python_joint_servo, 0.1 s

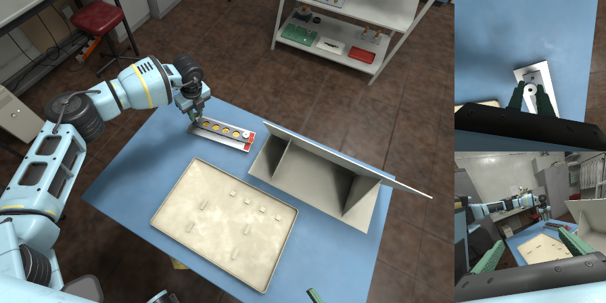R joints 67 42 -34 125 111 -46 142, 423 -40 289, 2 100 -7, 100 -2 -4, 110. L joints 107 63 -80 64 -94 85 96, 553 563 83, 0 0 -100, 100 10 0, 24. Torso joints 348. Base. Camera 364 67 783, 26 39 -88, 84 -54 1
right.servo_j([1.165, 0.727, -0.591, 2.184, 1.942, -0.803, 2.480])
right.gripper.move(0.110)
left.servo_j([1.875, 1.099, -1.404, 1.109, -1.643, 1.484, 1.674])
left.gripper.move(0.024)
torso.move(0.348)
base.move(0.000, 0.000, 0.000)

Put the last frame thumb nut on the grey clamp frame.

right.servo_j([1.164, 0.727, -0.591, 2.183, 1.942, -0.803, 2.479])
left.servo_j([1.872, 1.082, -1.404, 1.071, -1.649, 1.475, 1.658])
left.gripper.move(0.001)
